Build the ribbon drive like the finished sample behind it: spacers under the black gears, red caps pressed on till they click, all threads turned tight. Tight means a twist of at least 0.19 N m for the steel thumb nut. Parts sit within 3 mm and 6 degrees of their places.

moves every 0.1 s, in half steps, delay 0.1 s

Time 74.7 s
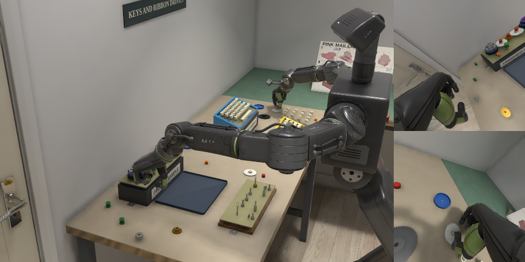C525 R602713793500600500481500598009t518530606i518564608m506543574r490541566l479539559e646640708 L464672523500600500592500460014t517474606i517433608m506457574r490460566l479461560e548612469

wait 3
Rt499496500i499504499
R501500497
R501502493
R502506490
R503508492t500499500
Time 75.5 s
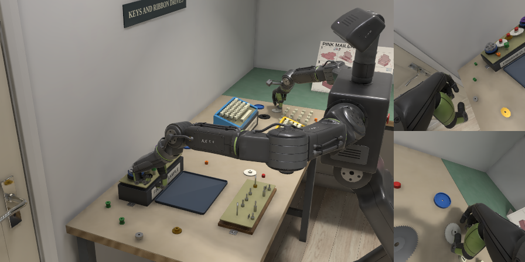C525 R602713793500600500481500598015t517526606i517568607m506543574r490541566l479539559e646640708 L464672523500600500592500460014t517474606i517433608m506457574r490460566l479461560e548612469

R502510495
R501508497
R501504497
hold
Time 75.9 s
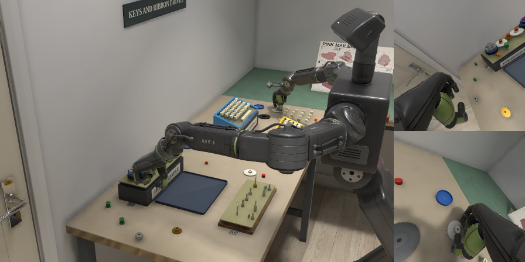C525 R603716792500600500481500598015t517525606i517568607m506543574r490541566l479539559e646640708 L464672523500600500592500460014t517474606i517433608m506457574r490460566l479461560e548612469

hold
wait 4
Rt501505500i501495500
hold
hold
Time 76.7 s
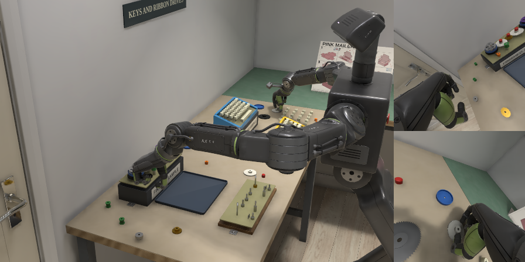C525 R603716792500600500481500598014t517526606i517568607m506543574r490541566l479539559e646640708 L464672523500600500592500460014t517474606i517433608m506457574r490460566l479461560e548612469

Rt500502500i500495500
hold
Rt500502500i500495500
Rt500503500i501495500
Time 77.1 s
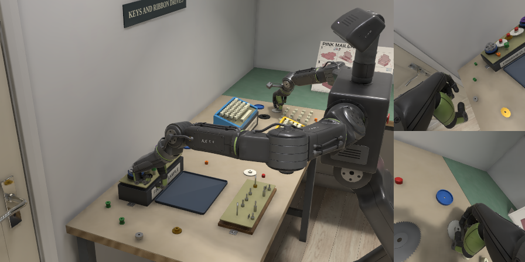C525 R603716792500600500481500598007t518530606i518561608m506543574r490541566l479539559e646640708 L464672523500600500592500460014t517474606i517433608m506457574r490460566l479461560e548612469

Rt500503500i501495500
Rt500503500i501495500
Rt500501499i500499499r500500499
Rt501503498i500497498m500500497r500500497l500500498
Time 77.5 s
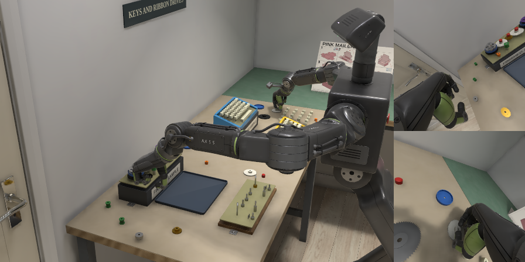C525 R603716792500600500481500598003t517532607i519557608m506543574r490541566l479539559e646640708 L464672523500600500592500460014t517474606i517433608m506457574r490460566l479461560e548612469

Rt501503497
Rt501505498i501495498m500500497r500500497l500500497
Rt500504498m500500497r499500497
Rm500500497l500500498
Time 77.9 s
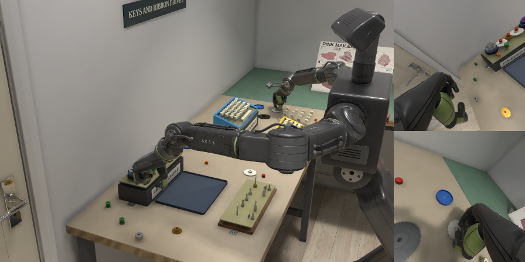C525 R603716792500600500481500598003t518533607i518558608m506543571r491541563l479540557e646640708 L464672523500600500592500460014t517474606i517433608m506457574r490460566l479461560e548612469

Rm500500497r500500497l500501498
hold
R500494500m500500497r500501497l501501498
R499486498
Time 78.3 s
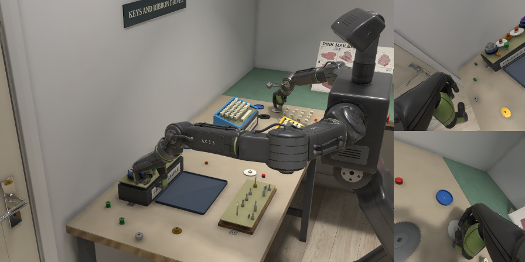C525 R603716792500600500481500598003t518533607i519558608m506543568r490541560l478540555e646640708 L464672523500600500592500460014t517474606i517433608m506457574r490460566l479461560e548612469

R491474495500498500500m500501498l500501498e504482500
R480464489500496500500
R464458481500494500500m500501499r500501499
R451454473500492500500
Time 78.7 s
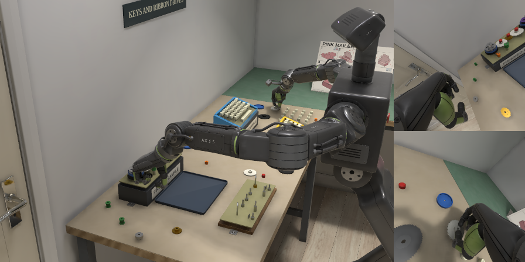C525 R600711791500600500480500598003t518533607i519558608m506544565r490541558l478541552e647637708 L464672523500600500592500460014t517474606i517433608m506457574r490460566l479461560e548611469

R442446466500490500500
R433438459500488500500
R427434455500488500500
R425434452500488500500
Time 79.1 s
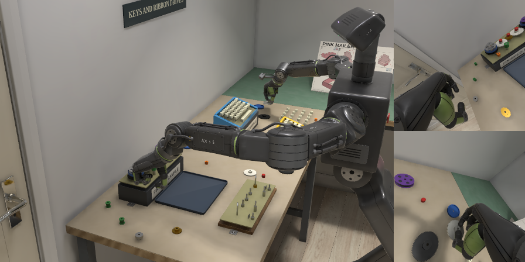C525 R588701784500600500473500596003t518533607i519558608m506545565r490542558l478542552e648634708 L464672523500600500592500460014t517474606i517433608m506457574r490460566l479461560e548611469

R426434449500488500500
R427434446501486502500
R431436445500486500500
R432434442500486500500e473480503
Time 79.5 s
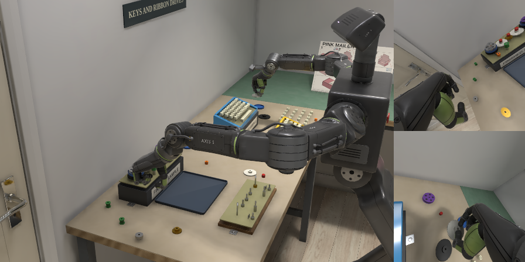C525 R572687773500600501464500593003t518533607i519558608m506545565r490542558l478542552e645631709 L464672523500600500592500460014t517474606i517433608m506457574r490460566l479461560e548611469

R434438441498488501500
R437444440498488501500
R437460433500486500500
R438476431500486500500
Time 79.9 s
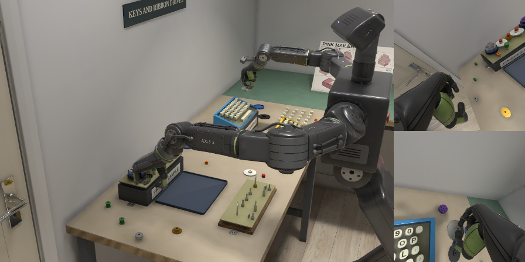C525 R557674761500600500455500589003t518533607i519558608m506545565r490542558l478542552e639627709 L464672523500600500592500460014t517474606i517433608m506457574r490460566l479461560e548611469

R436486425500484500500
R432492418500484500500
R435496413500484500500e459494496
R439496408498482501500
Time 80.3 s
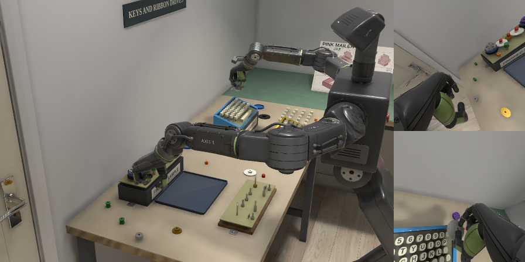C525 R543671744500600501445500584003t518533607i519558608m506545565r490542558l478542552e632627708 L464672523500600500592500460014t517474606i517433608m506457574r490460566l479461560e548611469

R444494409498482501500
R447498405500482500500
R451498406500484500500
R456496401498484501500e457494490
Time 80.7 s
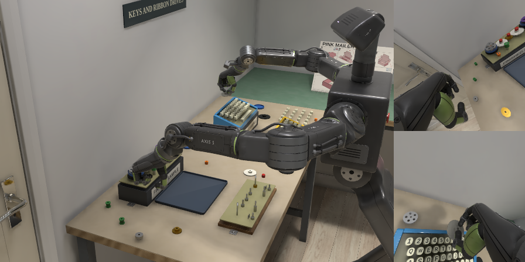C525 R530670724500600500435500576003t518533607i519558608m506545565r490542558l478542552e623627707 L464672523500600500592500460014t517474606i517433608m506457574r490460566l479461560e548611469

R459498400500482500500
R463502398500482500500
R467508397498482501500
R472512399498482501500
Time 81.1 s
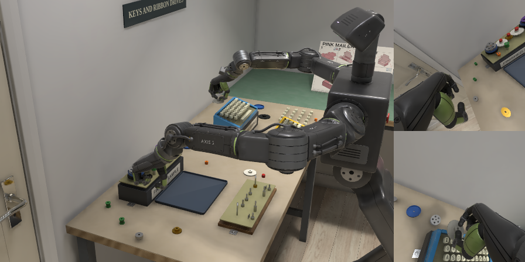C525 R520671702500600500425500567003t518533607i519558608m506545565r490542558l478542552e614626704 L464672523500600500592500460014t517474606i517433608m506457574r490460566l479461560e548611469

R477514395500482500500e457502481
R482514392500482500500
R487514393500482500500
R492518395500482500500
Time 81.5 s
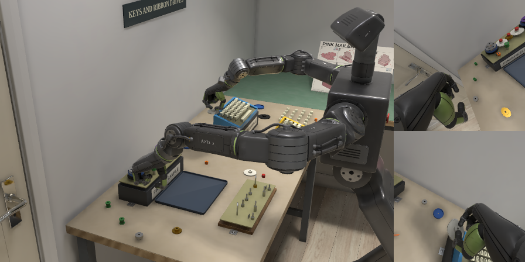C525 R514674679500600500417500556003t518533607i519558608m506545565r490542558l478542552e605627700 L464672523500600500592500460014t517474606i517433608m506457574r490460566l479461560e548612469

R497516395498482501500
R501516395498480501500e460506473
R505518394500480500500e460504472
R510518396500482500500
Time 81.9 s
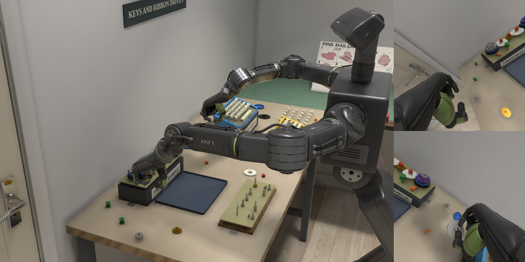C525 R513678656500600500410500544003t518533607i519558608m506545565r490542558l478542552e596630694 L464672523500600500592500460014t517474606i517433608m506457574r490460566l479461560e548611469

R516518395500482500500
R521518396498480501500
R526520398498480501500
R532520397500480500500e460510458
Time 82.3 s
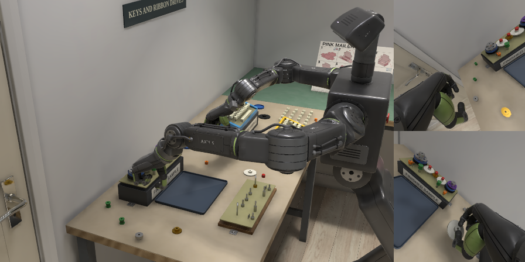C525 R516682633500600500405500530003t518533607i519558608m506545565r490542558l478542552e587633687 L464672522500600500592500460014t517474606i517433608m506457574r490460566l479461560e548611469

R535520398500480500500
R540520400500480500500
R544522405500480500500
R550522407500478500500
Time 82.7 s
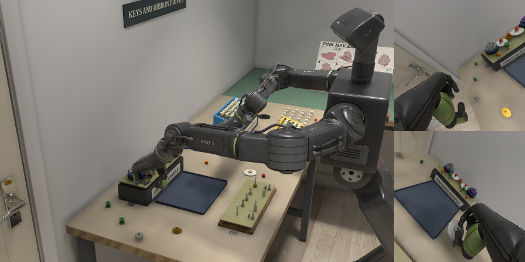C525 R523687611500600500401500516003t518533607i519558608m506545565r490542558l478542552e579636677 L464672523500600500592500460014t517474606i517433608m506457574r490460566l479461560e548612469

R554524412498478501500e473516451
R559526414497480499500
R557526424500482500500
R552526434500484500500
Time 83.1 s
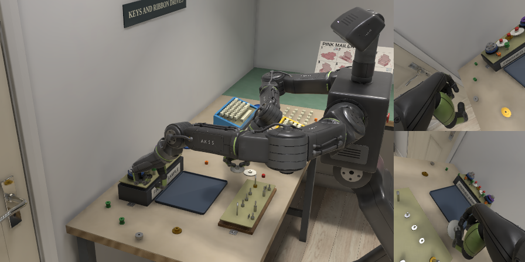C525 R534693591500600500400500500003t518533607i519558608m506545565r490542558l478542552e573640667 L464672523500600500592500460014t517474606i517433608m506457574r490460566l479461560e548611469

R541524454500486500500
R528522473
R514518487500496500500
R506512498
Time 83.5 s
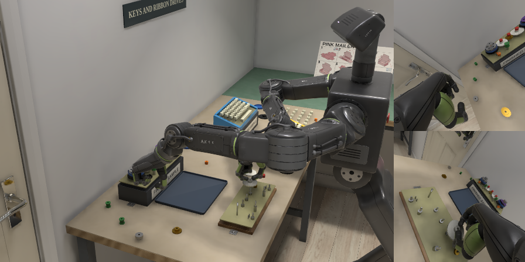C525 R543699580500600500400500490003t518533607i519558608m506545565r490542558l478542552e571645659 L464672522500600500592500460014t517474606i517433608m506457574r490460566l479461560e548611469

R503506501
hold
hold
hold
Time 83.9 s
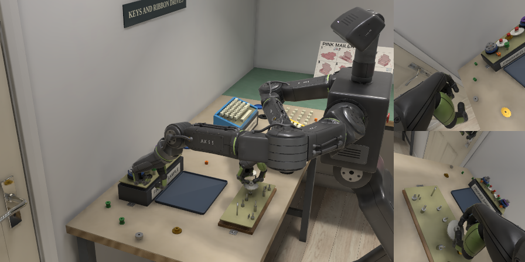C525 R543701579500600500401500489003t518533607i519558608m506545565r490542558l478542552e571647659 L464672523500600500592500460014t517474606i517433608m506457574r490460566l479461560e548611469

hold
hold
R502498506
Re499494503
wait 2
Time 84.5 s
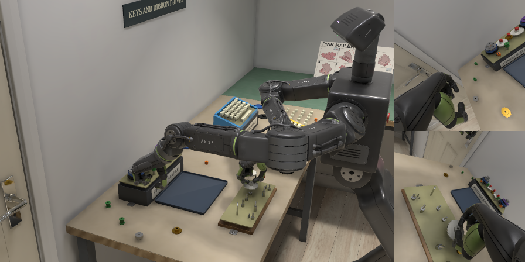C525 R543701580500600501401500490003t518533607i519558608m506545565r490542558l478542552e571646659 L464672523500600500592500460014t517474606i517433608m506457574r490460566l479461560e548611469

hold
Rt501504498
hold
hold
R503502501499500503500
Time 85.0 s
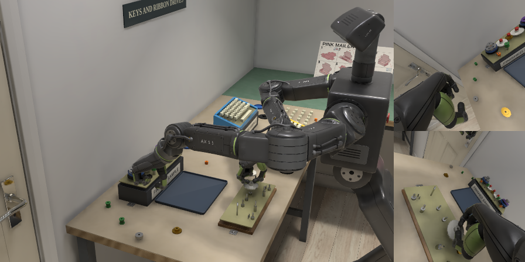C525 R543701580500600500401500489003t518533607i519557608m506545565r490542558l478542552e571646659 L464672523500600500592500460014t517474606i517433608m506457574r490460566l479461560e548611469

R504504500498500505500
R504506500
R503504501
R501504502
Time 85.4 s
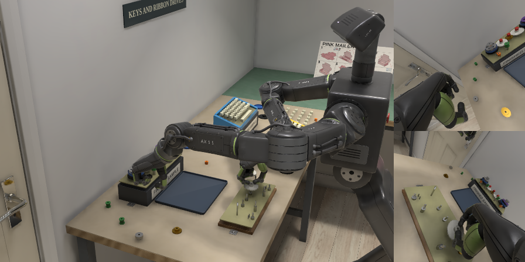C525 R544702580498600500401498489003t518533607i519557608m506545565r490542558l478542552e571647660 L464672523500600500592500460014t517474606i517433608m506457574r490460566l479461560e548611469

R501504502
R503504501
R503504501
R503504501
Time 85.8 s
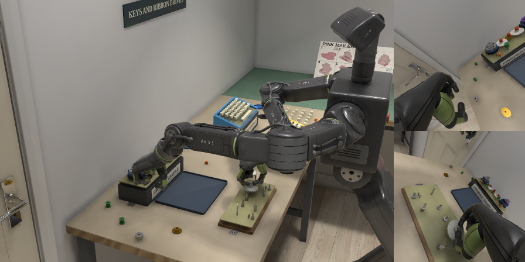C525 R543703580498600500401498490003t518533607i519557608m506545565r490542558l478542552e572648660 L464672523500600500592500460014t517474606i517433608m506457574r490460566l479461560e548611469

R503504501
hold
hold
hold
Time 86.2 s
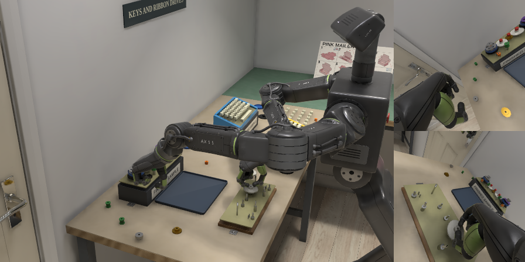C525 R543704580498600500401498490003t518533607i519557608m506545565r490542558l478542552e572648660 L464672523500600500592500460014t517474606i517433608m506457574r490460566l479461560e548611469

R504506500
R504512500
R503514501
R503512501
R504506500
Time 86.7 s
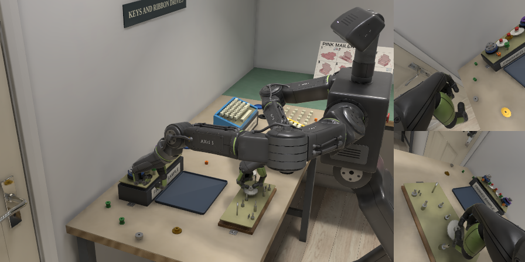C525 R543706580498600500401498490003t518533607i519558608m506545565r490542558l478542552e572650660 L464672523500600500592500460014t517474606i517433608m506457574r490460566l479461560e548611469

R504502500
hold
hold
L503488501
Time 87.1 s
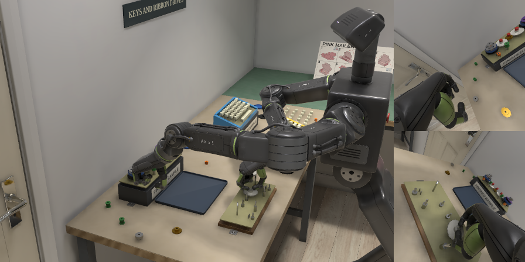C525 R543707580498600500401498490003t518533607i519558608m506545565r490542558l478542552e573651660 L464672523500600500592500460014t517474606i517433608m506457574r490460566l479461560e548611469

L504478500
L504468500
L504466500
L503470501
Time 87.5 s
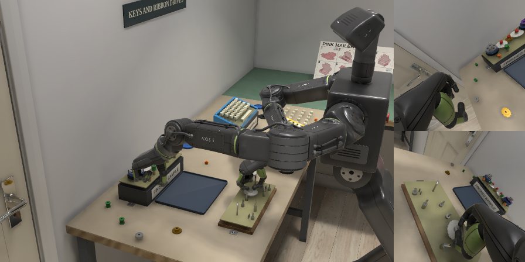C525 R543707580498600500401498490003t518533607i519558608m506545565r490542558l478542552e573651660 L464668523500600500592500460014t517474606i517433608m506457574r490460566l479461560e548610469

L503478503
hold
hold
L503496501
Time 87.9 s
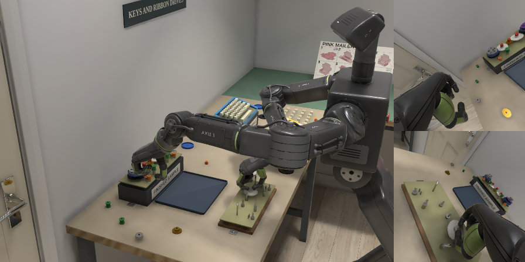C525 R543707580498600500401498490003t518533607i519558608m506545565r490542558l478542552e573651660 L464664523500600500592500461014t517474606i517433608m506457574r490460566l479461560e548609469

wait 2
L506496499
L508496494
L512496488497498499500
L518496481497496499500
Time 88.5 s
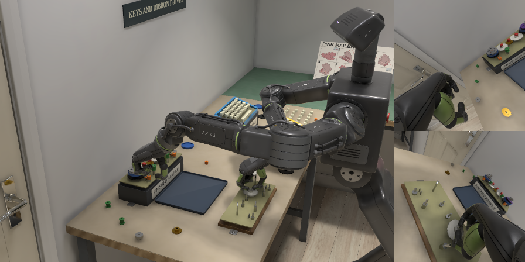C525 R543707580498600500401498490003t518533607i519558608m506545565r490542558l478542552e573651660 L465664522500600500592500460014t517474606i517433608m506457574r490460566l479461560e549610469

L524496475497494499500
L528496473498492496500e523508482
L531498471498492494500e524508481
L537500474498492496500e524514481
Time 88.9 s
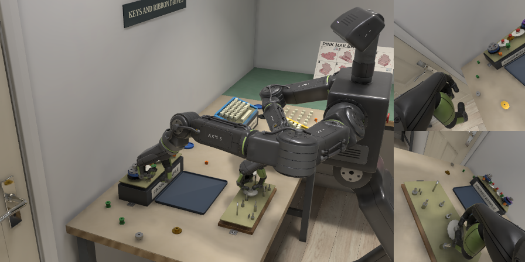C525 R543707580498600500401498490003t518533607i519558608m506545565r490542558l478542552e573651660 L469664517502600498593498465014t517474606i517433608m506457574r490460566l479461560e553612465

L540504476498492496500e524520481
L542506482498494494500e524528481
L544510490499494494500e523536482
L546512500500494496500e521542487
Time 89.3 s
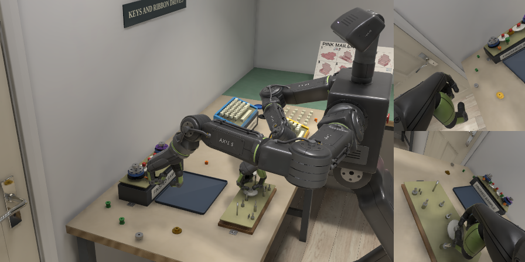C525 R544707580498600500401498490003t518533607i519558608m506545565r490542558l478542552e573651660 L477665512505600497595495470014t517474606i517433608m506457574r490460566l479461560e559617461

L545512509500496496500e515544489
Re498504496 L544510521500500496500e508546494
L539508531501502497500e499546503
L537504541502504499500e497548503
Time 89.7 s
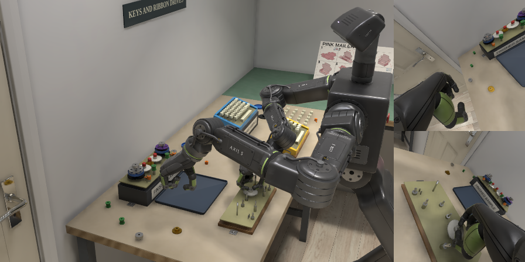C525 R544707580498600500401498490003t518533607i519558608m506545565r490542558l478542552e573651660 L486668514508600498596492472014t517474606i517433608m506457574r490460566l479461560e562627458

Re497496497 L535502546502504499500e491546510
L534498549503506501500e485546515
L529490553502506504500e481540517
L527490554502506504500e478538520
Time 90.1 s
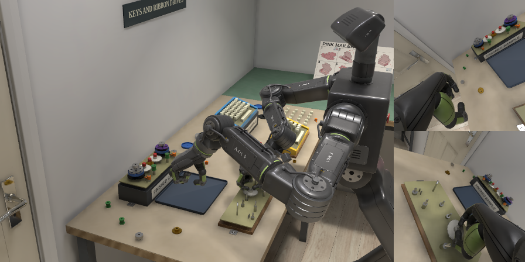C525 R544707580498600500401498490003t518533607i519558608m506545565r490542558l478542552e572650660 L493669524508600500595493469014t517474606i517433608m506457574r490460566l479461560e560637460

L524484551501508506500e475532524
L521486545501508506500e478524520
L520484542501506506500e478518520
L517484534500506504500
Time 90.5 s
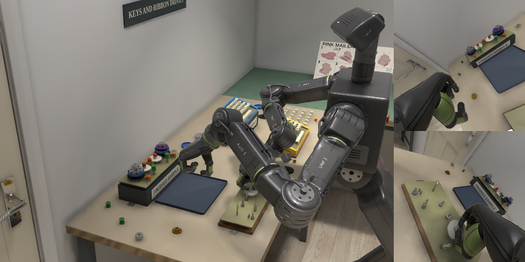C525 R544707580498600499401498490003t518533607i519558608m506545565r490542558l478542552e572650660 L497667535504600500593497464014t517474606i517433608m506457574r490460566l479461560e555644465

L514486527500506504500
L510490519
L507494510
L504496505501500502500
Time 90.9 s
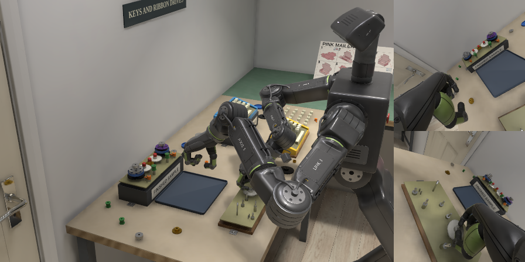C525 R544707580498600500401498490003t518533607i519558608m506545565r490542558l478542552e572650660 L499664541501600500592499461014t517474606i517433608m506457574r490460566l479461560e551647468

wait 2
Rt501502499 Lt500501500i500499500
Rt500501500i500498499
Rt500499500i500501500
Rt500497500i500503500
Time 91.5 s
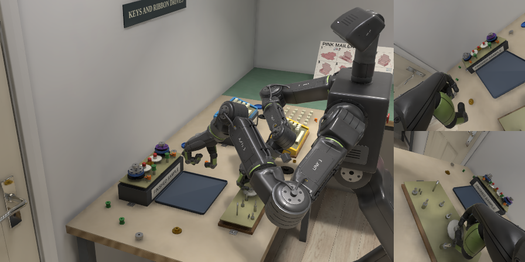C525 R544707580498600500401498490003t518533607i519558608m506545565r490542558l478542552e572650660 L499664541500600500592500461015t517475606i517432608m506457574r490460566l479461560e551647468

Rt500494501i500505500
Rt500496500i499507500m500499504r500500502l500498502
Rt500499500m500500506r500500504l500499503
Ri499502499m500499507r500499503l501498505
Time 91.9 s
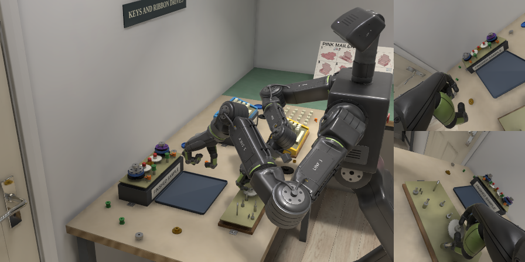C525 R544708580498600500401498489011t518528607i518564608m506544567r490542559l478540553e572650659 L500664541500600500592500461015t517475606i517432608m506457574r490460566l479461560e551647468

Rm500500505
Rm500500504r500500502l501499504
R501496502m500500502r500500502l500500502
R501486502l500500502
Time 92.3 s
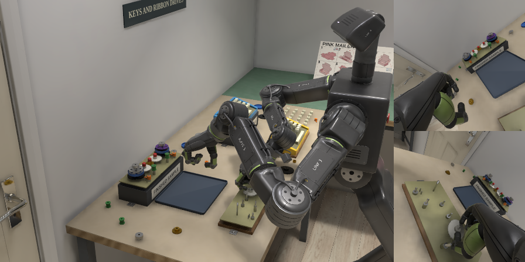C525 R544708580498600500401498489010t518529607i517565608m506544573r490541562l479539558e572650659 L500664541500600500592500461015t517475606i517432608m506457574r490460566l479461560e551647468

R501474502r500500502
R494460518
R485452537t499500499r500500502 L503498503
R474450557r500499501e514458548 L505504513498504501500
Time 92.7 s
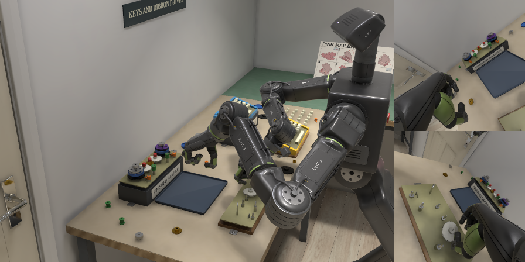C525 R542701582498600500401498489010t518529607i517565608m506543574r490541564l479539559e572648661 L500664541500600501592500461015t517475606i517432608m506457574r490460566l479461560e551647468

R470454572r500499501e524456562 L505512528498508501500
R469462585r500499501e535462568 L508526549500512500500
R468472592e546470572 L509538566500516500500
R471476599e552468571 L510548580500520500500
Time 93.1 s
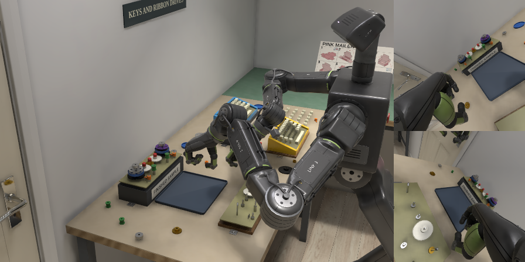C525 R535693598498600500401498490010t517529606i517565608m506543574r490540566l479539559e577639674 L500669549500600500589500454015t517475606i517432608m506457574r490460566l479461560e549651472

R476476602 L512552589500522500500
R482478601 L513554592500524500500
R487478601 L513552592500524500500
R492482603 L513554592500524500500
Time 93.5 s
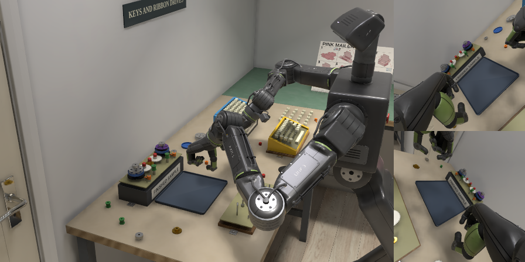C525 R530688620498600499401498490010t517529606i517565608m506543574r490540566l479539559e590633689 L502680568501600500580499440015t517475606i517432608m506457574r490460566l479461560e542662485

R496482604 L513554592501524502500
R502480606e569478540 L514554594501524502500
R508482605e572478537 L513554592501522502500
R513482603e572480532 L512554589500522500500
